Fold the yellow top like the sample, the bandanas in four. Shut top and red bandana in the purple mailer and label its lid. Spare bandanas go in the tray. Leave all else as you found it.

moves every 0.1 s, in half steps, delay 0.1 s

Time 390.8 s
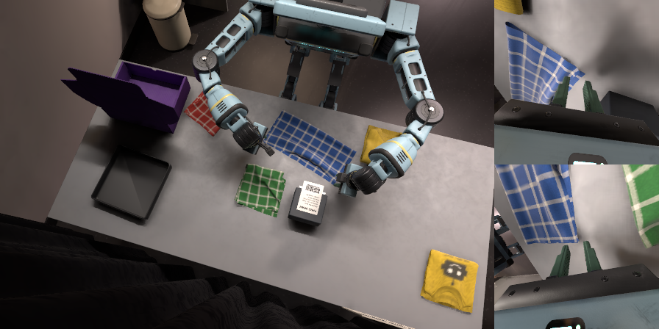C573 R503825374525594525458533416026e453775427 L576826331479595522472515405027e642774374

R494460495482486509500 L503460497486494494500
R497478497489492505500 L501478498
hold
R500500500 L500500500
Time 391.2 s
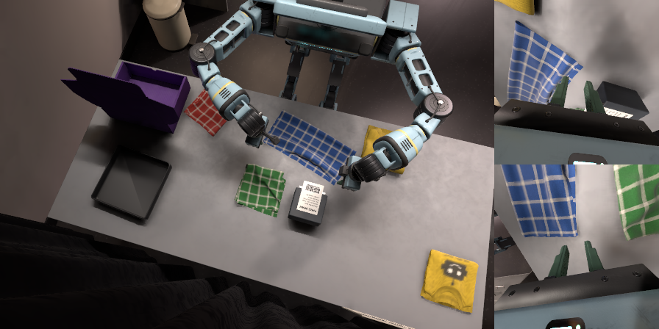C573 R503817373516598513464518408030e451769429 L577817331481598511476506403031e645769375

hold
R500498500
R504498501500496500500 L502496508500496500500
R512496499498490501506 L504494515498492499506
R518492499498484499500 L505492526498486499500
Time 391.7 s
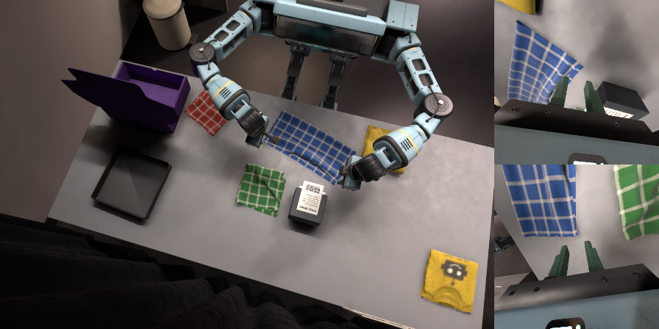C573 R503816373515598513465518408030e452768429 L577817332481598511477506403031e646769375

R523490500495480497506 L506492534499482498509
R529490498495476497500 L506490542499476496500
R534490496495470497506 L506490548497474497506e534482515
R537492498495468497500 L504490551497472497500e531478514
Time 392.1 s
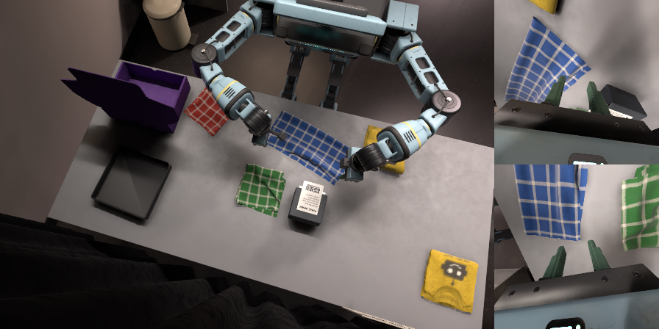C573 R508815372515598513479515403042e454768427 L578815339482598507490505401042e652767377

R537494498493468498506 L503492551497472497507
R536496496493468498500 L498494551497472497500
R538498493495468497506 L498498549497470497506
R537498491495468497500e527492484 L495498547497470497500
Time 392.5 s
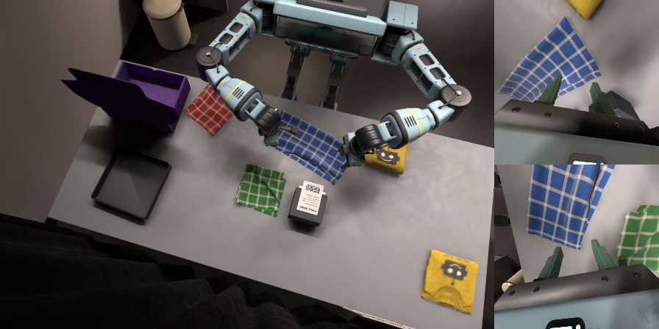C573 R516813372513598512504511401054e459768424 L578813350483599500511502401055e658763380

R537498491493468498506e523494487 L493498546499470496505
R535500490493466498500e527500484 L492500544499470496500
R535504490495466497504 L490504543498470499504
R536504487497468497500 L485504542498470501500
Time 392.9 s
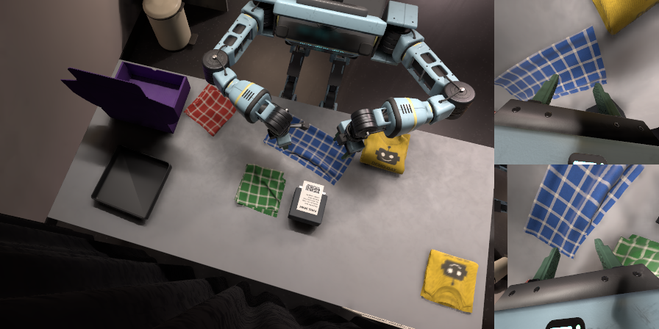C573 R524813370512599511528507404066e465767420 L577813360486599494534499406066e659761381

R536508487497468497504 L483508542499470502504
R534514488498468499500 L481514541499470502500
R536520487498468499504 L476518540499470504504
R536524487498466499500 L473524541499470504500e475492493
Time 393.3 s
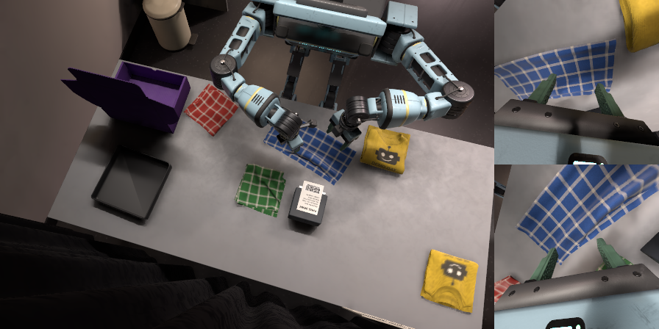C573 R531815367511599511551504414074e472769416 L573815369487599489554498416074e657760380

R536528487498466499503 L473528541497470503504
R536530487498468499500 L468530541497470503500
R534532488497470497503 L468532539499470504500
R530530487497472497500 L470530532499474504500
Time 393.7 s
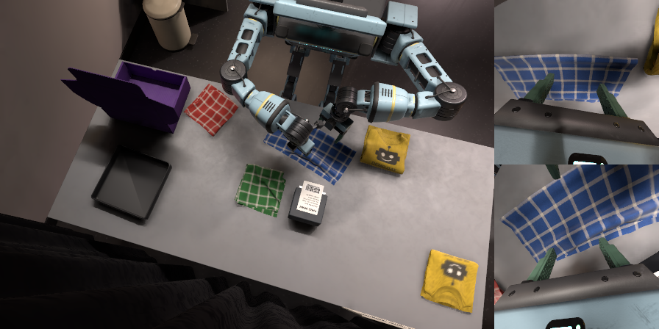C573 R539820364509599513571502429081e480772412 L567820378487598484571498430082e650759378

R524526489498478499500 L474526526499478502504
R519520494498484501500 L478520519499484502500
R513514496500488500500 L485514513499490502500
L492508509
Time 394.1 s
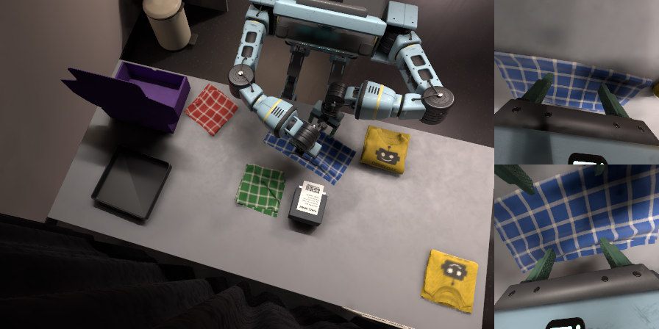C573 R545826362508599513582501443084e486775410 L561826383488597481582500443086e642760376

R502502499500498500500 L499502502500498500500
hold
hold
hold
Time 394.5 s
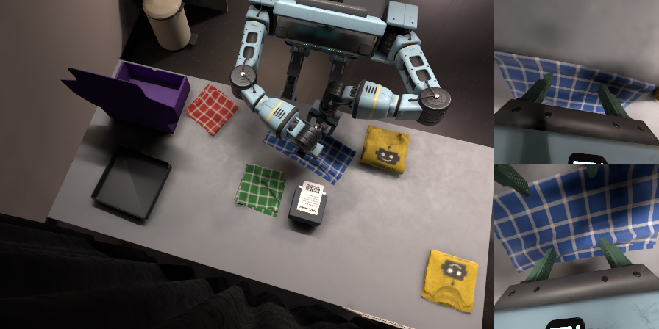C573 R545827362508599513584501445084e488776410 L560827384488597481584500445086e640761376

hold
R498508501 L500508500
R496516501 L500518500
R494524502499500498500 L500526500
R494526502 L500526500
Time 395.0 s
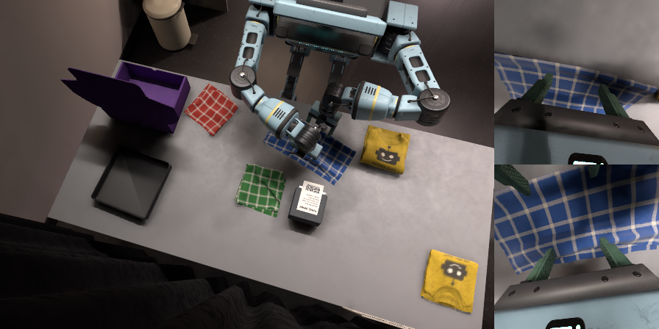C573 R545829362508599513584500445084e487777410 L560829384488597481584500445086e640762375

R496524501 L501524502
R498518501 L500520500e499504498
R498510501 L500514500
R498504501
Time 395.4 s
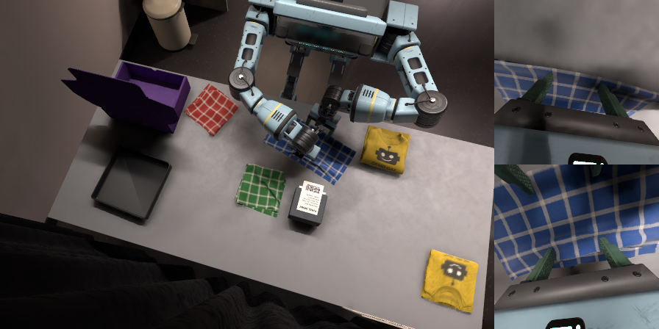C573 R544834362509599513584500445084e486779411 L560834384488597481584500445086e639764375

hold
hold
R500502500
R500506500 L500504500
R501510502 L498510499
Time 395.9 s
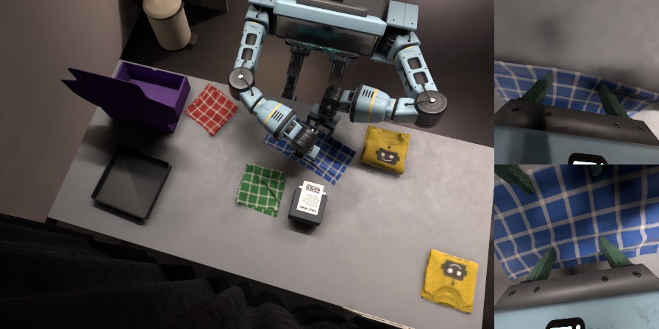C573 R544834362509599513584500445084e486780411 L560835384488597481583500445086e639764375

R502512501 L497514497
R502514501 L499514496
L499514498
R500510500 L499512498
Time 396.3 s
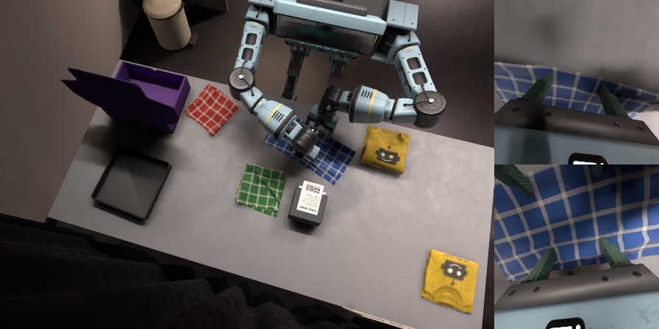C573 R544836363508599513584500445084e486780411 L560836384488597480583499445086e638765375

R500508500 L500508500
R500506500
hold
R500506500499500498497 L502506499502500499495
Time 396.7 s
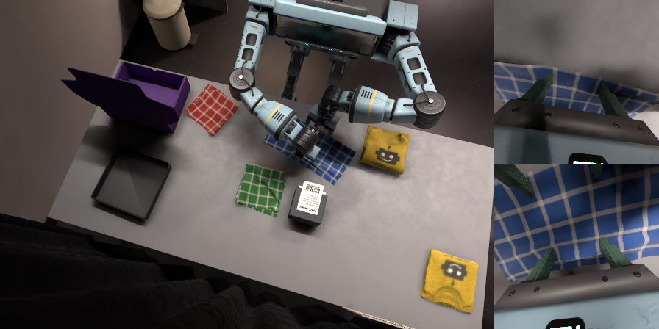C573 R544836363508599513584500445084e486780411 L560836384488597481583499445086e638765375

hold
hold
hold
R500506500499500498495 L499506498501500502495
hold
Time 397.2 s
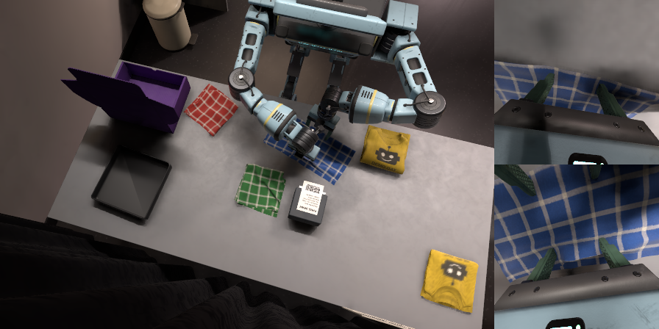C573 R544836363508599513584500445081e486780411 L560836384488597481583500445081e639765375

R502506499500500500496 L500506500500500500496
hold
R502508499501500498495 L500506500502500499495
hold
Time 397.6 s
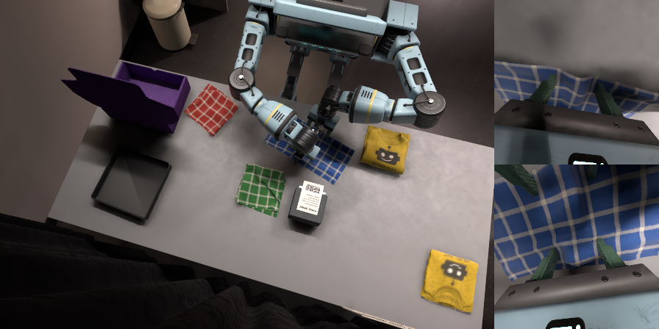C573 R544836363508599513584500445073e486780411 L560836384488597480583499445072e639765375

R500506500499500498495 L500508500500500500496
hold
R500506500500500500496 L502506499502500501495
hold
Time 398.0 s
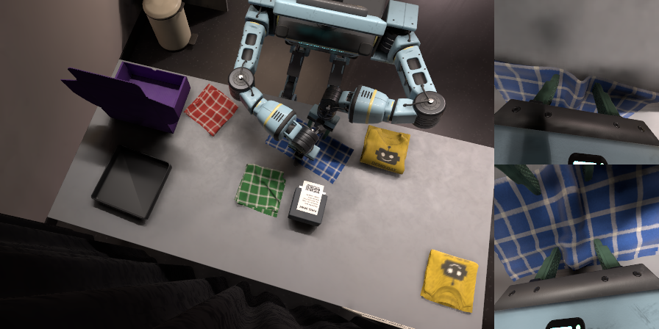C573 R544836363508599513584500445063e486780411 L560836384488597480583499445064e638765375

hold
R502508499
R502508499499500498495 L500508500500500500496
hold
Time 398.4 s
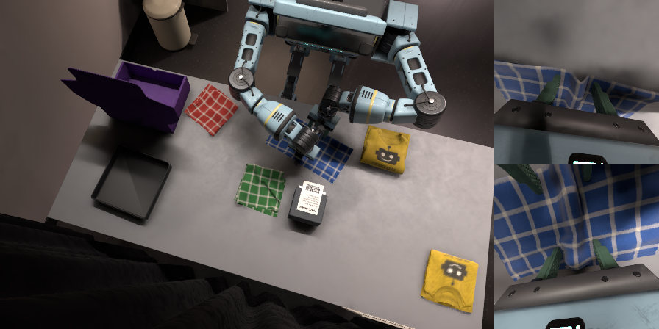C573 R544836363508599513583500445059e486780411 L560836384487597481583500445059e639765375

R500506500501500498496 L500506500502500499496
hold
R502506499500500500495 L500506500500500500494
hold
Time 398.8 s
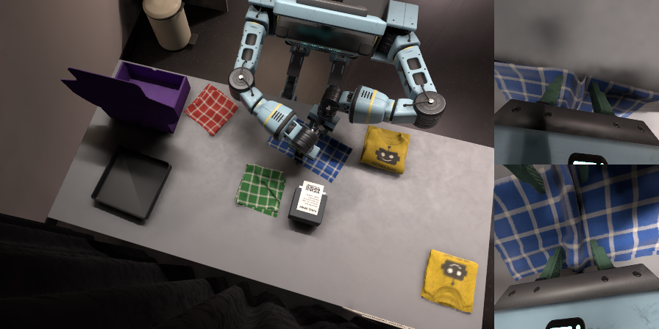C573 R544836363509599513583500445050e486780411 L560836384488597481583500445051e639765375

hold
R500508500
R500506500499500498496 L502508499502500501496
hold
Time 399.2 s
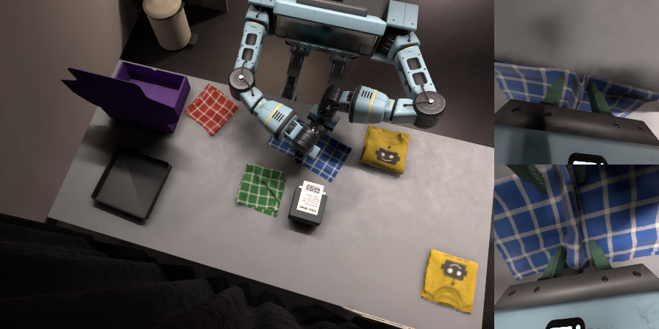C573 R544836363508599513583500445045e486780411 L560836384488597481583499445045e638765375

R500508500502500499495 L502506499502500499496
hold
R502506499499500498496 L499506498500500500495
hold
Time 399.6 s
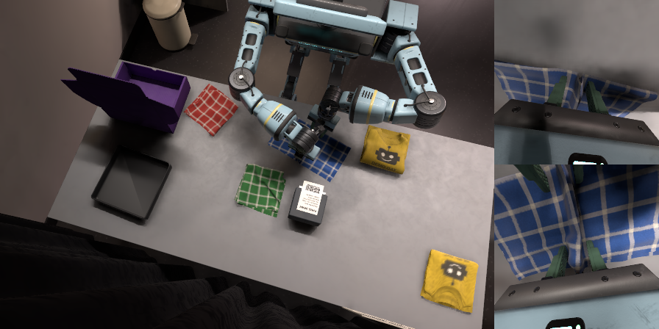C573 R544836363508599513583500445037e486780411 L560836384488597481583500445037e639765375

R500506500500500500495 L500508500500500500496
L500506500
R502508499500500500496 L500506500502500499495
hold
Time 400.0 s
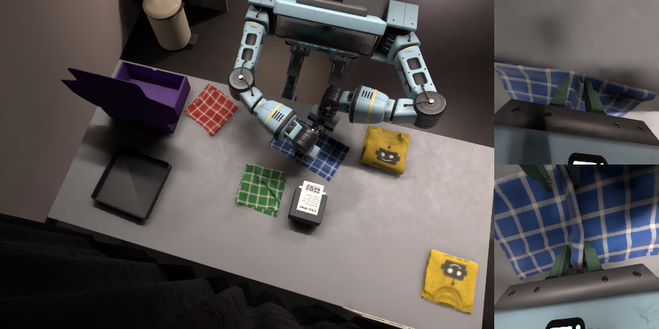C573 R544836363508599513583500445028e486780411 L560836384488597481583500445028e639765375

R500506500501500498495 L500508500500500500496
hold
R500508500500500500495 L500506500502500499495
hold
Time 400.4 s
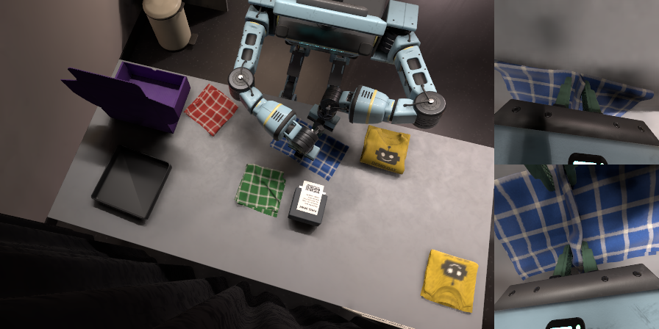C573 R544836363509599513583500445019e485781411 L560836384488597481583500445020e639765375

R502506499500498500496 L502506499500500500495
hold
R500506500502500499494 L502508499500500500495
R500506500502500499494 L502508499502500499495
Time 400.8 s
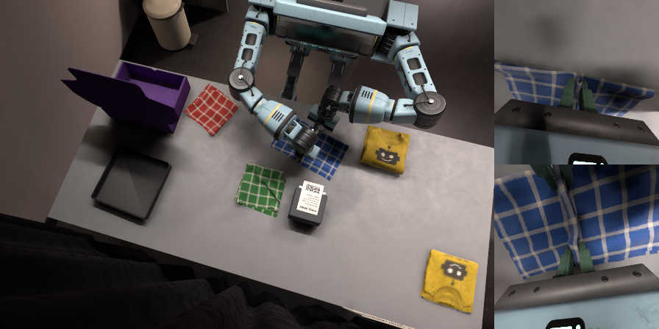C573 R544836363508599512584500445012e486780411 L560836384488597481583500445011e639765375

R500508500 L500506500
R500508500500500500500
hold
R500506500
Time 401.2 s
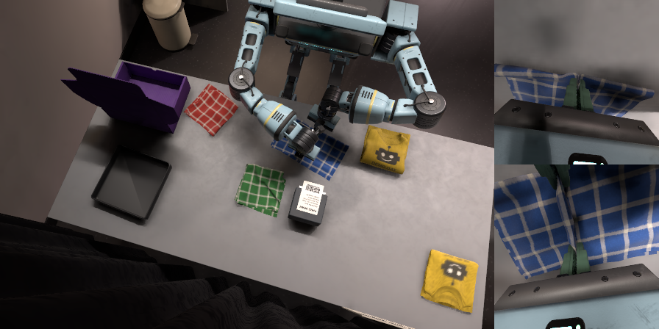C573 R544836363509599513584500445003e486780411 L560836384488597481583500445003e639766375

L500508500
hold
L502506499
R500508500
hold
hold
R500506500 L500508500
hold
hold
R500508500 L500506500
hold
hold
R500506500
hold
hold
hold
R500508500
L500508500
hold
R500506500 L502506499
hold
hold
R500508500 L500508500
hold
hold
R500506500 L500506500
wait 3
R500508500
hold
L500508500
R500506500
hold
L500506500
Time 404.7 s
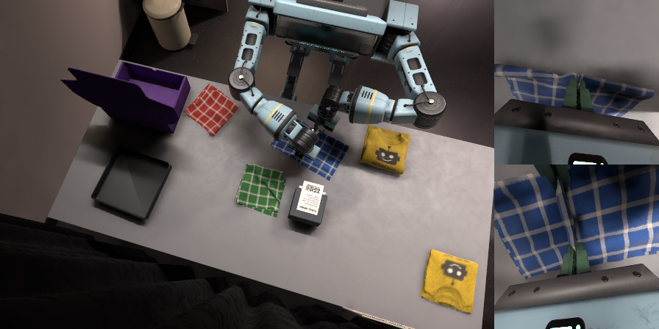C573 R544836363509599513584500445003e486780411 L560836384488597481583500445003e639766375

hold
R500508500
hold
R500506500
L500508500
hold
hold
R500508500 L502506499
hold
hold
R500506500 L500508500
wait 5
L500506500
R500500500 L502500499
R500492500 L502490499
R499478498 L500476500
R498466499 L500464500
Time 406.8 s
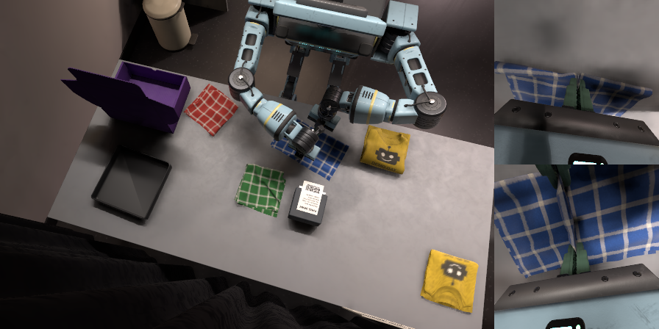C573 R544834363509599513584500445003e486780411 L560834384488598482583500445003e639765375

R498456501 L500456500
R498452499500500500495 L500454500
R499450498500502500500 L498452499
R498452499 L498452499500502500500
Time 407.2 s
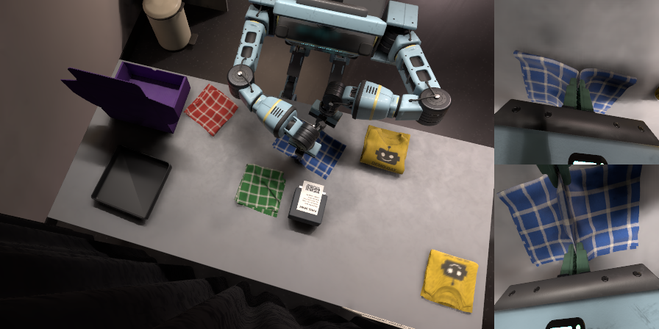C573 R544825362509599513584500445003e485776411 L560825384488597481583500445003e640761376

R498450499500504500500 L499450498500504500500e507470508
R496452499500508500500 L501450498500508500500e509470510
R496452499500508500500 L501452496500508500500e509472510
R496452499500508500500 L501452496500508500500e509480508
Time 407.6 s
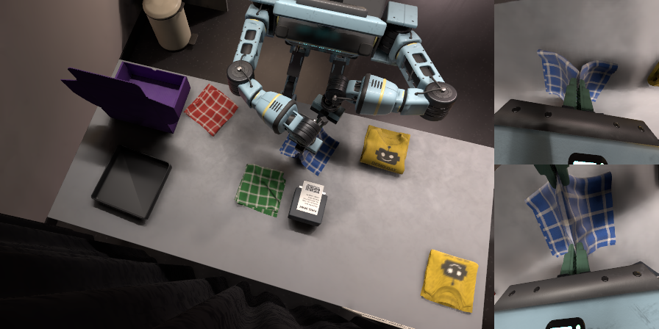C573 R543814362510599512581499442003e486770411 L560814384487597482581500441003e642755377

R496456499500508500500 L501456496500506500500e508484506
R494462500500506500500 L501462496500506500500e506484507
R494470500501504502500 L501472496
R496480499502504501500 L501480496500504500500
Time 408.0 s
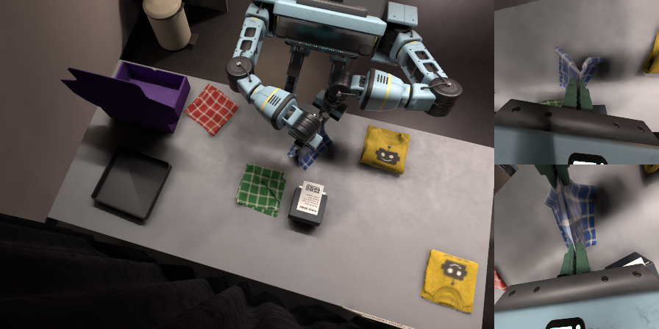C573 R542805362510599512578499438003e485765412 L560805382486597482578500438003e643751379

R499490498500502500500
R500498500
L501500502
hold
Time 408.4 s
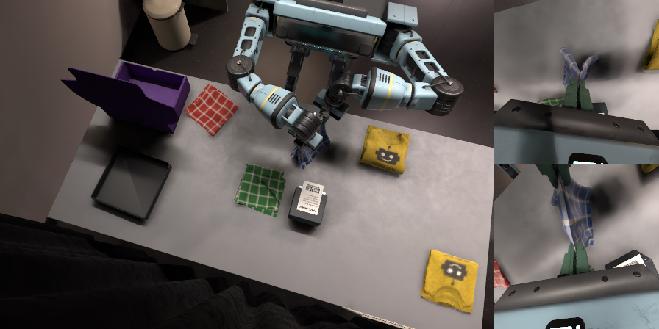C573 R542803362510599512577500437003e486764412 L560803382485597483577500437003e644750379

L500500500
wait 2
R498496499500504500500 L501496498500504500500
R496488499498510501500 L502492493498508499500
R494480500496516501500 L503486489496514499500
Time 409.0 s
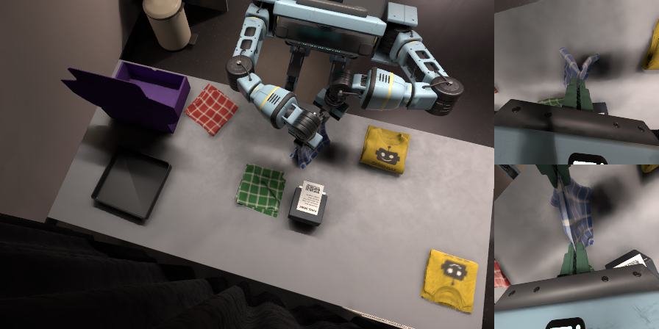C573 R542803362510599512577500436003e486764412 L560803382485597483577500436003e644750379

R492476500494518500500 L502480487494520502500
R488472501492524500500 L503476482492524502500
R488470501490528501500 L503476480490528501500
R488474501490530501500 L505482480490530501500
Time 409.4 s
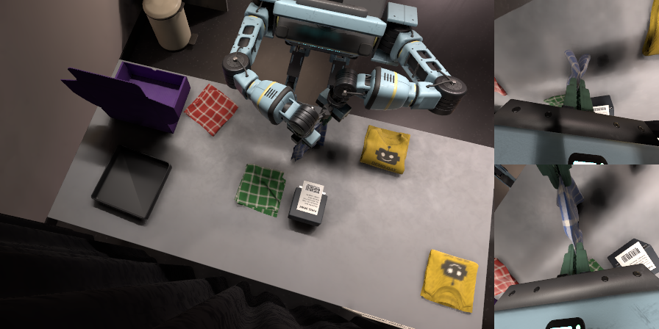C573 R540798362511599506567497426003e482761414 L561799379482597481567497426003e646750380

R490480503490530501500 L503488480489530499500
R490486503485528498500 L502492479485528498500
R491492505482524497500 L500494479481524499500
R492494507480524497500 L501498481479524500500e510496505
